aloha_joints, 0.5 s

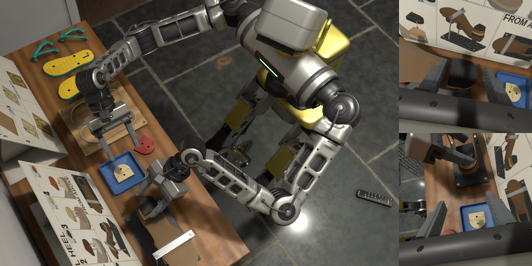R joints 70 25 -43 73 -89 90 -46, 551 -76 194, 4 67 -74, 100 -6 0, 66. L joints 59 18 -51 99 26 -93 -132, 576 71 143, 67 -4 -74, -6 -100 0, 61. Torso joints 331. Camera 804 501 1405, -33 -36 -88, -79 61 5
[1.027, 0.313, -0.884, 1.720, 0.453, -1.628, -2.296, 0.55, 1.218, 0.443, -0.750, 1.275, -1.549, 1.576, -0.803, 0.60, 0.331]

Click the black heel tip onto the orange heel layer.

[1.057, 0.314, -0.868, 1.748, 0.481, -1.681, -2.296, 0.58, 1.217, 0.444, -0.750, 1.275, -1.550, 1.575, -0.803, 0.60, 0.331]
